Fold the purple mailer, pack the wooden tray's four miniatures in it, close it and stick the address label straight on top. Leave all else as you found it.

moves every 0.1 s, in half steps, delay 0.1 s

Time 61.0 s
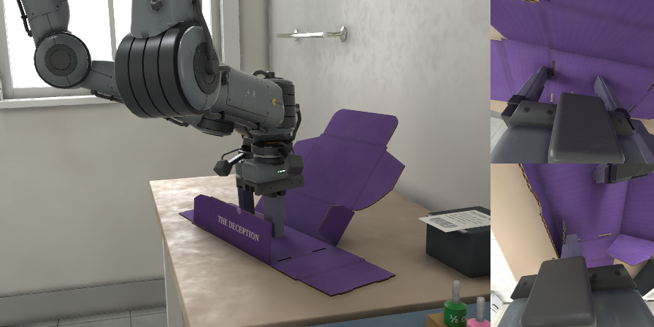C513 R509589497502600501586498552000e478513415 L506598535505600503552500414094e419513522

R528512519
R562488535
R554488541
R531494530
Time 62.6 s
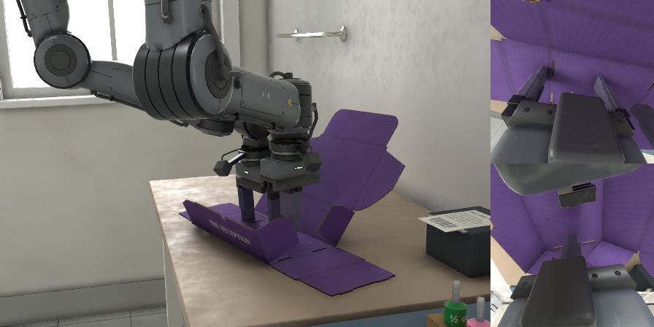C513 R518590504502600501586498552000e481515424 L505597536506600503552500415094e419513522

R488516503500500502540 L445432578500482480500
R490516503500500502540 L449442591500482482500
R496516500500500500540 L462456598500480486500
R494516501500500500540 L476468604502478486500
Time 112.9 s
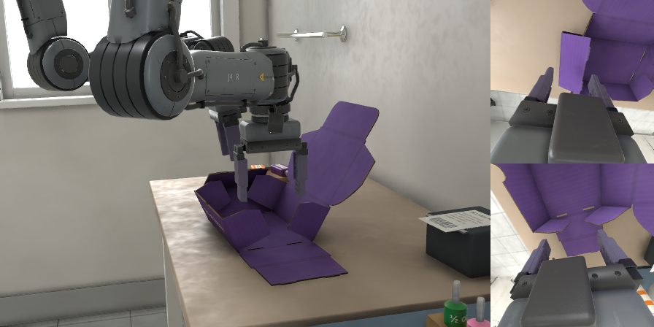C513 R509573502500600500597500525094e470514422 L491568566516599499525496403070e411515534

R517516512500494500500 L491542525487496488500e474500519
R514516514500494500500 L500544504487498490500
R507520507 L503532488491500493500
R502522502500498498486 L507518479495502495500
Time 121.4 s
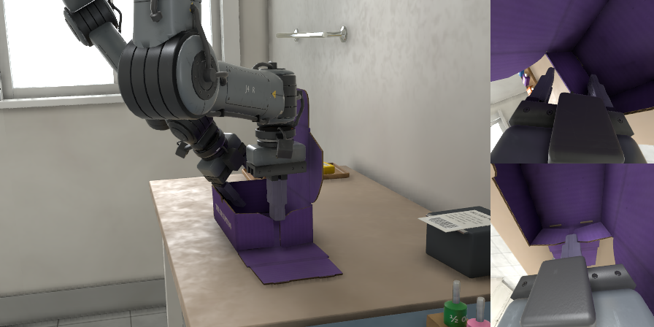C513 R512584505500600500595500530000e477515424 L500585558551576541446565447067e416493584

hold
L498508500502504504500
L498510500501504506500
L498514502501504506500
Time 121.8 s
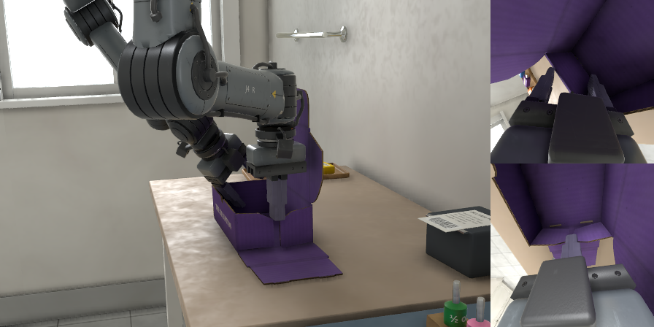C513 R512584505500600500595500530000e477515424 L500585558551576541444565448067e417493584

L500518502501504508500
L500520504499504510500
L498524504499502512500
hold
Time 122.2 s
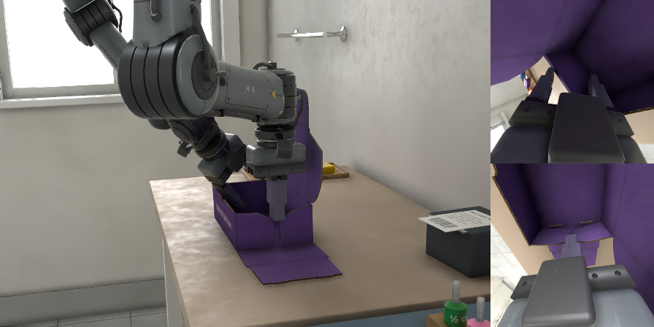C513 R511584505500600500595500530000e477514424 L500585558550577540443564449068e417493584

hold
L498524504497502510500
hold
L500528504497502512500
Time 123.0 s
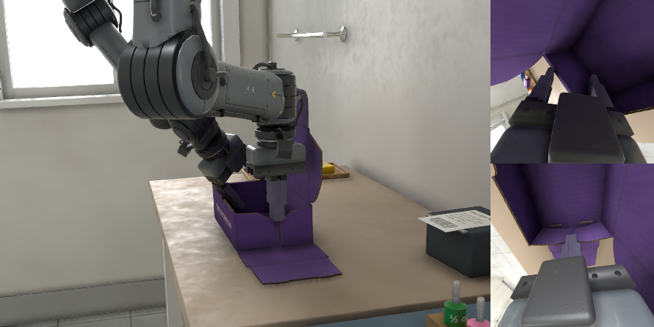C513 R511584505500600500595500530000e477514423 L500585558549577541442564449068e416493583

hold
L500518502497500506500
L498508500498498500500
L496500498494496499500
L496494496492492501500
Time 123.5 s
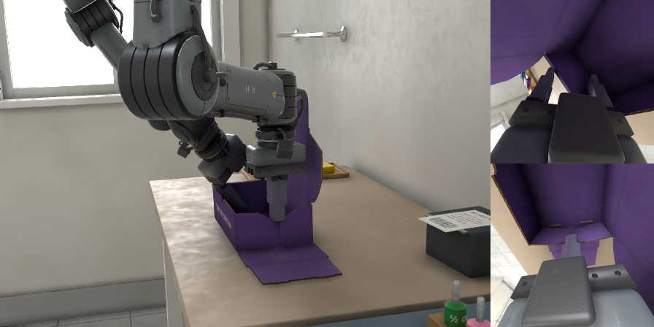C513 R512584505500600500595500530000e477515424 L500585558551576541444565449067e417493584

L496494498
hold
hold
hold
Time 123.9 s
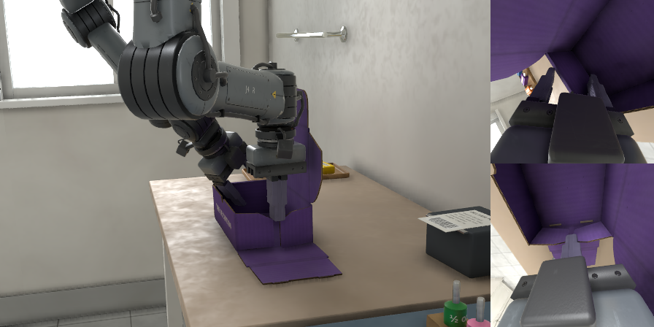C513 R512584505500600500595500530000e477515423 L500584557549577541446563445066e415493584

R498500500
hold
hold
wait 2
R496478504500510500530 L502474496506506501500
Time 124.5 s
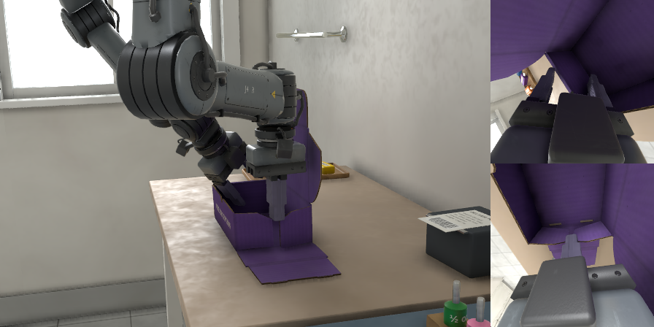C513 R511584505500600500595500530000e477515424 L500584557549577540446563445066e415493584

R491460511500516500540 L505450491506506503494
R483466538500512500540 L507448495491490507500e483496510
R481484562500504500540 L506452501477474507464e455518491
R485506557500500500540 L499468506471464507500e442542463
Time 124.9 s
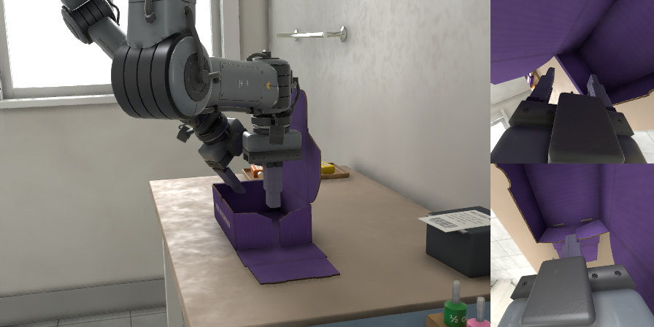C513 R509578508500600500597500522000e475515426 L501576556547579540445561444066e414492586

R490532533500500500540 L492492503469458508500e441560433
R494548515500500500540 L488504499467456510500e448568407
R499560508500500500540 L489506511467448510500e467566387
R501574506502500500540 L489510527469436510500e490556378
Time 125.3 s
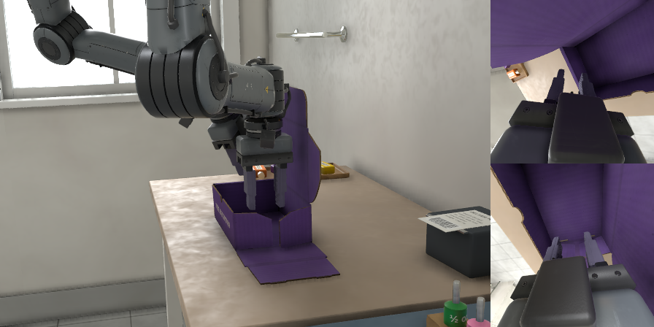C513 R507584517500600500597500522052e481515433 L499572556530590531463541417030e402504572

R500570502502500500517 L487518529472426513500
R500548498 L485524524477420511500
R500530500 L490526517485436508500
R500522502 L495528509495470505500
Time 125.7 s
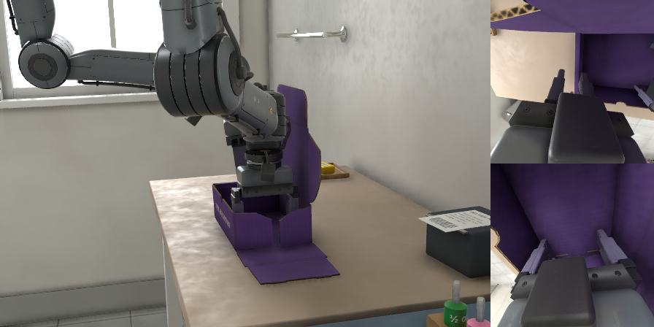C513 R507598518500600500597500522092e485515435 L496576561507598520511519402030e403513548

R498522502 L499526506
R500524500 L501524506
L499528506
hold
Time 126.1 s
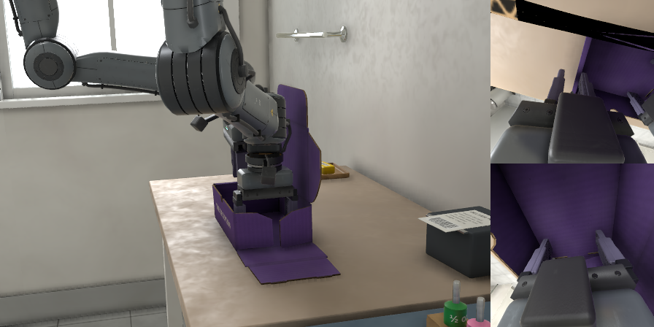C513 R507598518500600500597500523087e485515435 L496580561502598518523517404030e406513546

hold
L499524506
Le501496528
Le506492535
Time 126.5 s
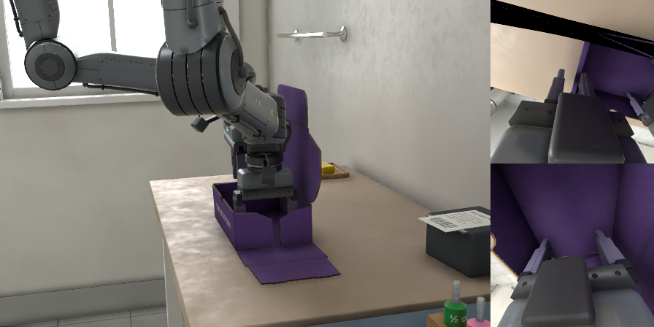C513 R507598518500600500597500523087e485515435 L496582561501599517523516404030e406513545

L503494508502500496500e509490529
Le511490527
Le515490528
Le519488528
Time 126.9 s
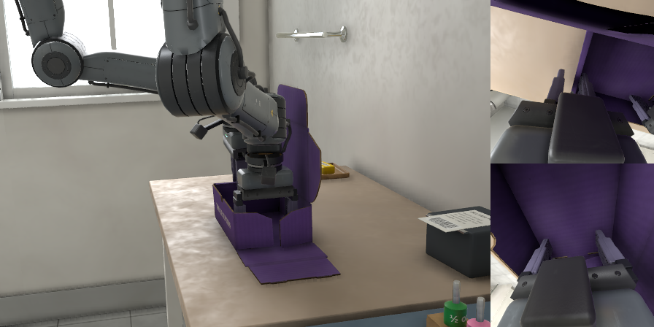C513 R507598518500600500597500522086e485515435 L496583561503598518523517404031e408512552

Le521486531
Le522486533
Le524484535
L501496506e524480537
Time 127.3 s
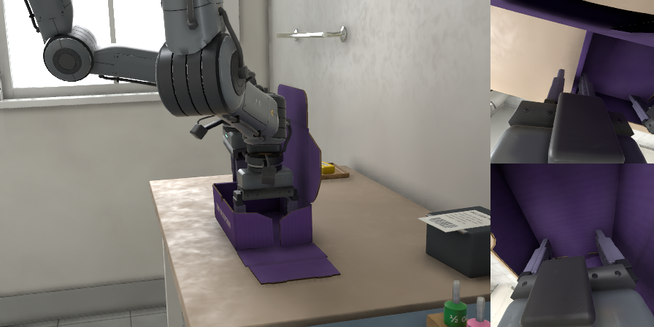C513 R507598518500600500597500522086e485515435 L496583561503598518523517404031e412509558

Le526476539
L501496506e527474541
Le529470542
Le529468542
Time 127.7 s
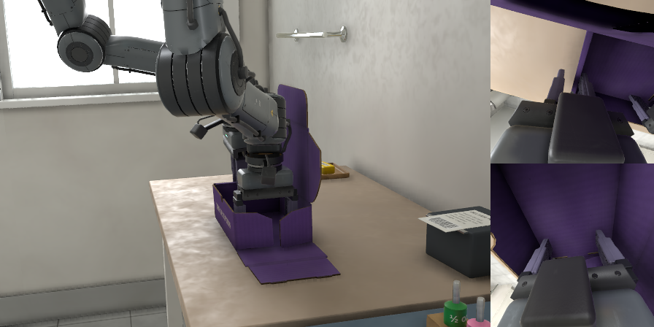C513 R507598518500600500597500522086e485515435 L496583561503598518523517404030e418504566

Le531464542
L502496504e532462540
Le532460538
L503482510496504498500e523456547
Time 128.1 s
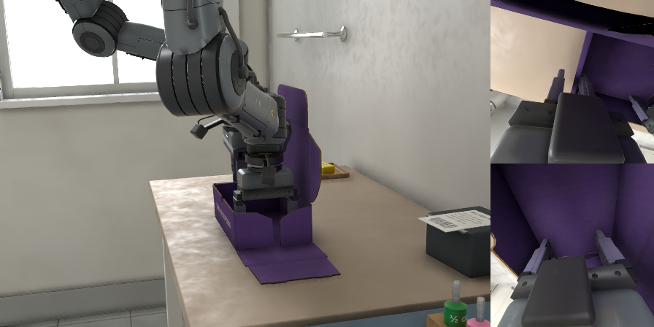C513 R507598518500600500597500522086e485515435 L496583561503598518524517404030e424497575

L509448523485510490500e491454561
L511426546480522486500e460454568
L508432571482540486500
L513450576487552486500
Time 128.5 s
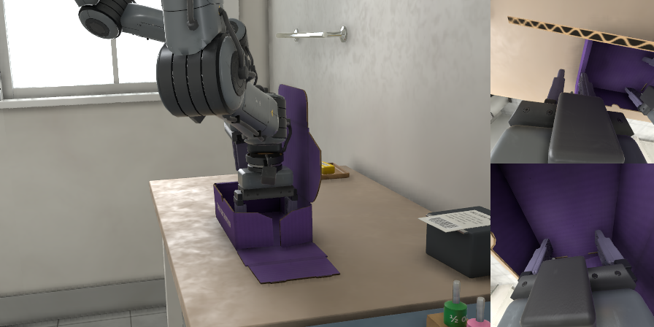C513 R507598518500600500598500522085e485515436 L497574566510599509516507402030e423487587

L528462574491554487500
L547472560493552491500
L574482543495548493500
L576488519499538494500
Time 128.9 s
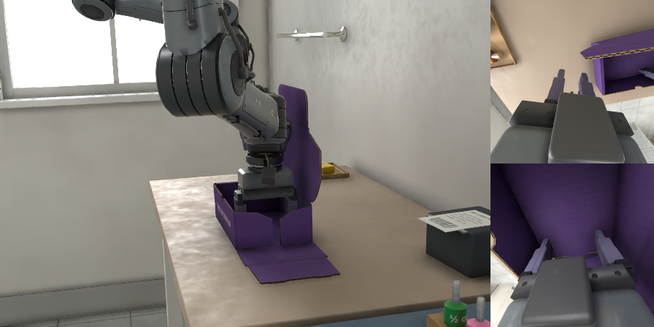C513 R507598518500600500598500522085e485515435 L504565582519598495477499403030e420478596

L544494489500522496500
L505500470502514498500
L482500462504522498500
L467504454502524498500
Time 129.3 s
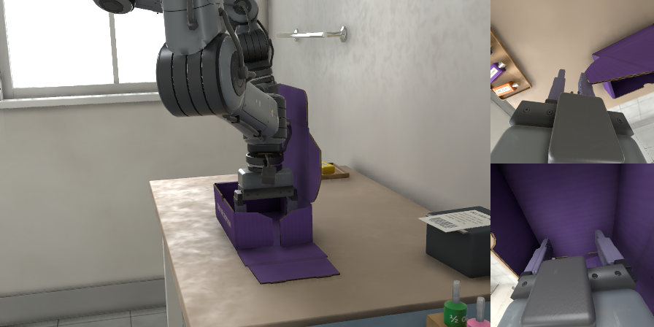C513 R507598518500600500598500522085e485515435 L513563583520598491458501409028e429476594

L462508449
L463510453496492500500
L468508466494472503500
L473506473491460505500e478514497
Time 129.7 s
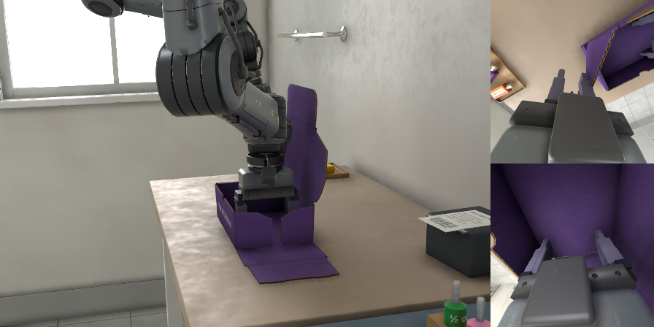C513 R507598518500600500598500521085e485515435 L506564575520598491451502413030e422478595

L475506475489456505500e478512497
L479506473489454505500
L487504470491454505500
L494502469491452505500
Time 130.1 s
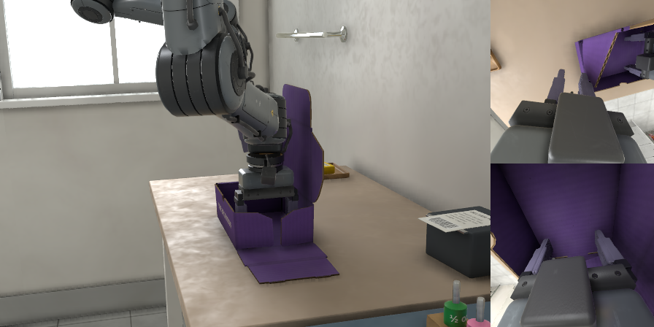C513 R507598518500600500598500521085e485515435 L501565569520597490482494402030e417481594

L496504469489452507500
L483504472489460505500
L450502480496478504500
R496504500500496498460 L438504483502494502516
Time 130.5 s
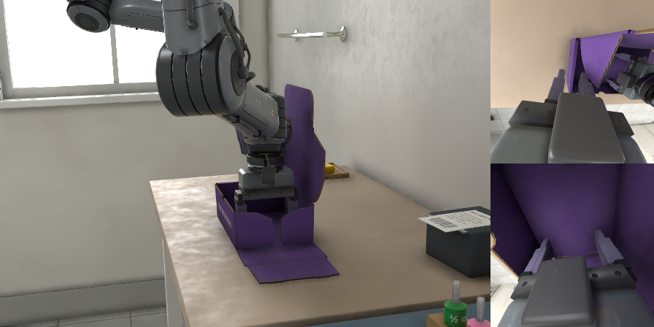C513 R507598518500600500598500521085e485515436 L499566562520597490517486402030e415486591

R496456500500496496460 L469508472505500505500
R497408494503502494460 L503512456509500509500
R505394474503514492500 L520512450511498509500
R506414448503528490500 L517516454511498509500
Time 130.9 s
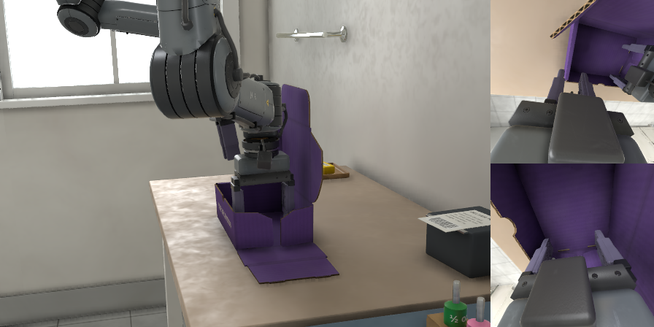C513 R506588518502600501598497521083e484516432 L492567556517598494520491402034e413488590

R505446422505548491460 L511524461511498509500
R511476405505566493460 L510532469507500507500
R516504401506576499461 L509540479504500504500
R519522410508582503500 L507548491
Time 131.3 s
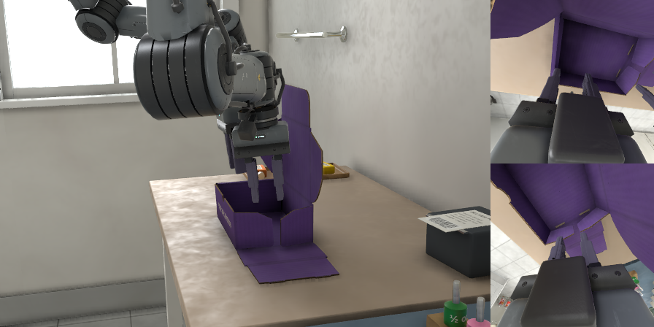C513 R508575502510599502599491486025e482513413 L495572547511599502522499402046e424492582

R520532412505582505500 L504554496500500502500
R524538414504582504500 L504554498
R526544418503582506500 L504554498500500502500e512506487
R525554422501580506500 L502556498e514504486
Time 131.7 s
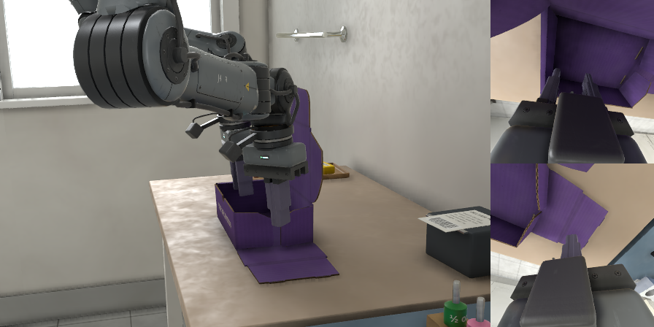C513 R513581483508600501571495430000e469508403 L497583546509600502522500402046e426494578

R525568424500572504500 L504554498500500502500
R519566438500556502500 L504546500
R508536469500528500500 L504524498
R503510494
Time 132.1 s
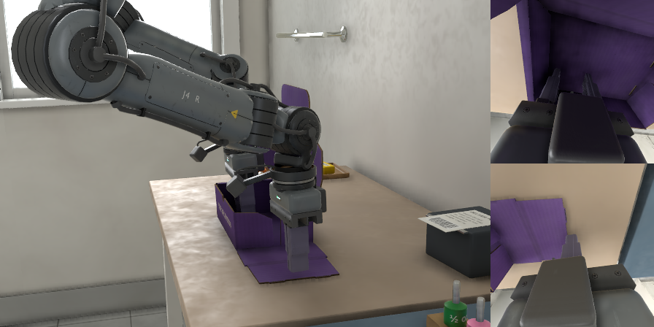C513 R518595466504600499525498403000e452507412 L497595545507600502522500402046e429496574

hold
hold
R500500502500500500500
hold
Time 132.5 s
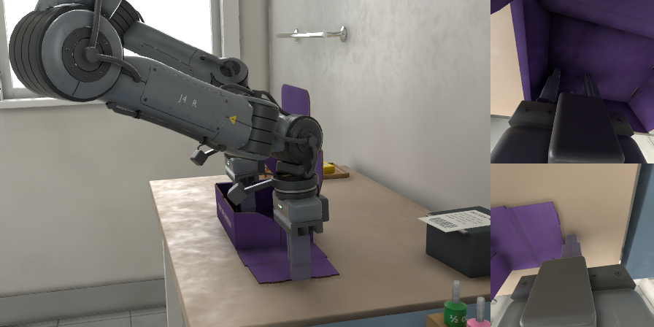C513 R518596465504600499522498402000e451507412 L497596545507600502522501402046e429496574

R500500502
R500500502
hold
hold
R502488538507500493500
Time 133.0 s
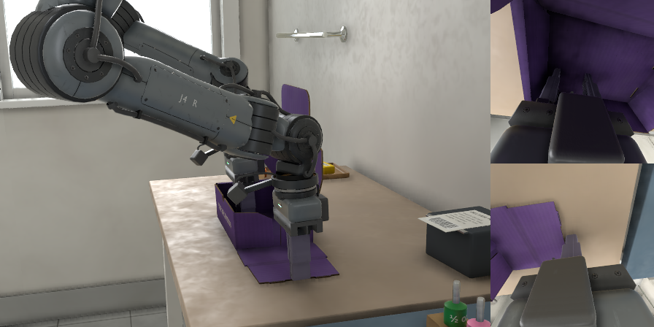C513 R518596466504600499522498402000e451507412 L497596545507600502522501402046e429496574

R503476579514500484500
R501472593516500480500
R502472589516500480500 L500502502
R502472589516500480500 L504510504498502500500
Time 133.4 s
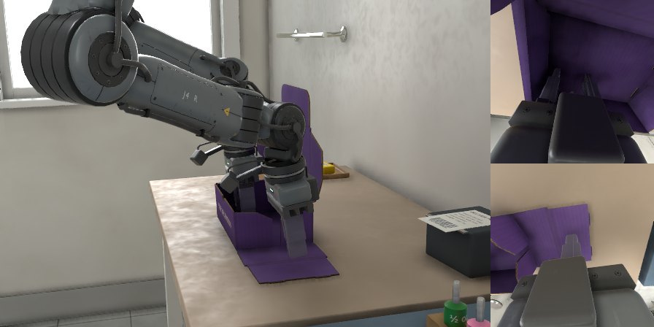C513 R518591482516598509522505403000e455508411 L497596545507600502522501402046e429496574

R501474591516498482500 L507518509498504500500
R496494584511498489500 L507522507
R487512577 L504522502
R486512571510498501500 L502524502
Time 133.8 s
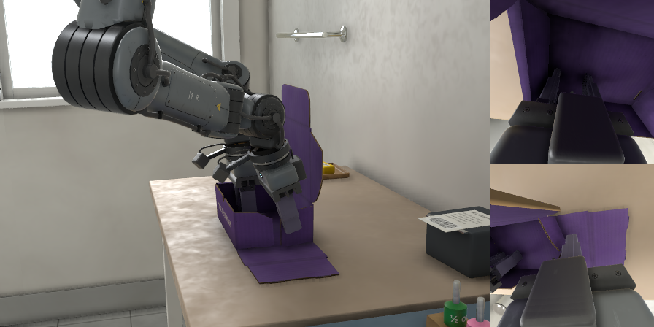C513 R517588501526595518523512404000e462511415 L498598546506600501520500402045e431496573

R490502565516496504500 L502524502500500498500
R497498558518494504500
R506498555516494504500
R517498542510496501500
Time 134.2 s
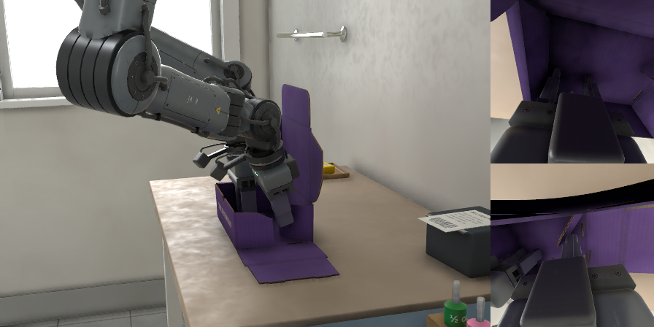C513 R516589515523593529526523406000e460512424 L498598546505600501520500402045e432496572

R523498527
R507498489498500500500
R483498452492502499500
R478500427484506496500
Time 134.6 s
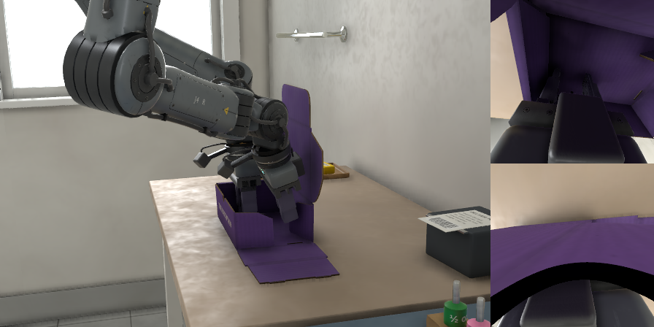C513 R517589517523593530527524407000e460513428 L498598547505600501520500402045e432496572

R487500422480506496500
R490500428486504496500
R485500440492504503500
R466502466489502527500
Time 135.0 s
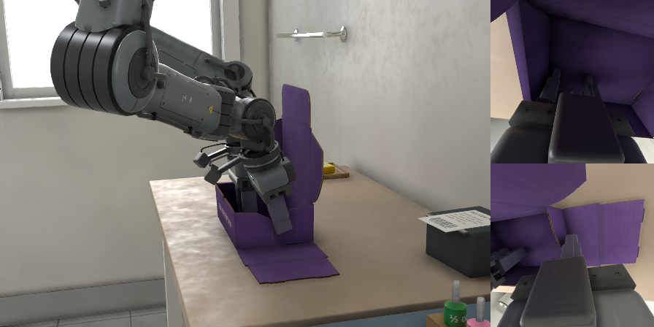C513 R514589501526595519523513404000e460511417 L498598547505600501520500402045e432496572

R451502492488500547500
R452500518496498536500
R466500536502498514500
R476500548509498507500
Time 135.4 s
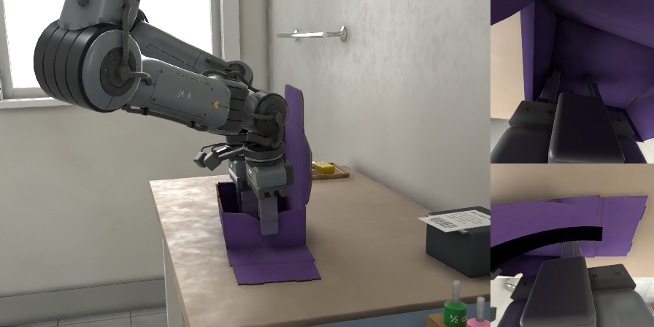C513 R507589501504599515520514403000e454510422 L498598547505600501519500402045e432496572

R476502554513498506500
R468502553515498506500e474496531
R460502548515498506500e478494520
R456502533509498505500e481494508
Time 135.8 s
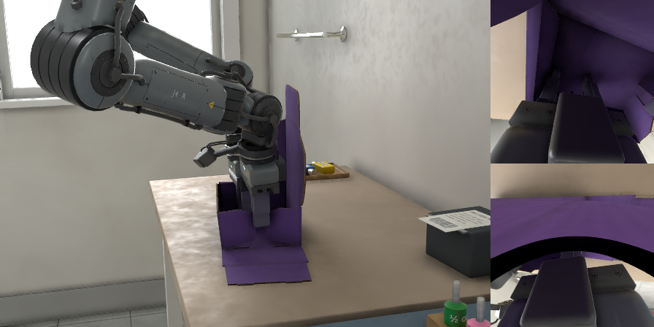C513 R504589513502597525520524405000e451510429 L498598547505600501518500402046e432496572

R458502513504498504500e486494500
R490502485496498504500e499500494
R525504457488498503500e518506488
R540504434482500500500e534508472
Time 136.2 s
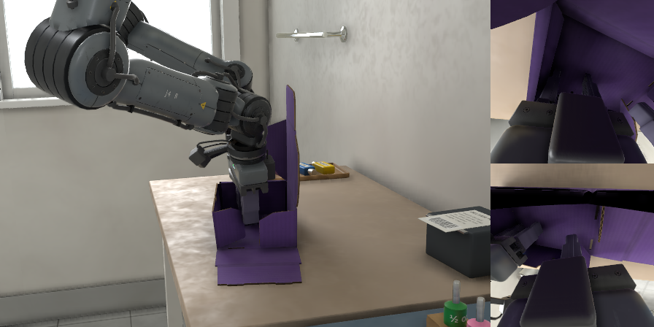C513 R501588514502597526520525405000e449510429 L498598547505600501519500402045e432496572

R537504424478500497500
R535500424484500498500
R533498425492500499500
R530500413490500499500
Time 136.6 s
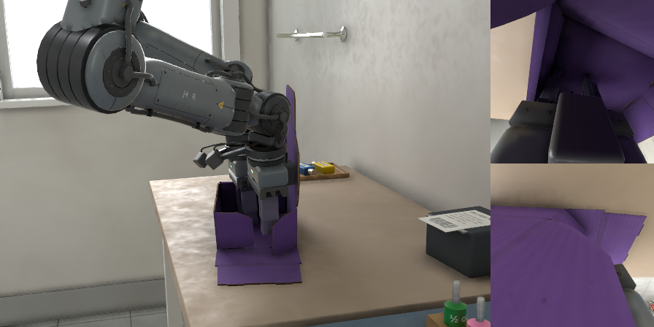C513 R508589498503599514520513403000e455511422 L498598547505600501519500402045e432496572

R533492405484500496500
R526464431486500496500
R514434465490502499500
R505412493492502501500
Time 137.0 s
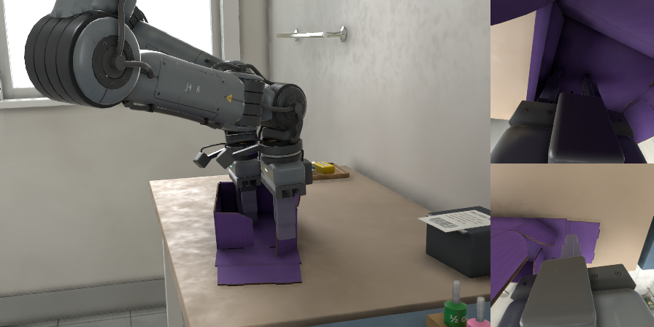C513 R514583482505600505520504402000e456508412 L498598547505600501519500402045e432496572

R502406504492500501500
R499426512494500501500
R498456516496500502500
R499480512
